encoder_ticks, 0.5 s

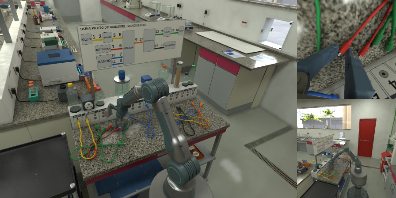R joints -19 32 104 11 30 48, 595 218 17, 21 17 -96, 58 77 27, 23. Torso joints 97. Base. Camera -452 389 962, 78 -30 -55, -33 -94 4
1832,2410,3228,2171,2386,2596,23,97,0,0,2048

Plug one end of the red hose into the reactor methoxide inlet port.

1812,2416,3223,2134,2404,2642,22,97,0,0,2048
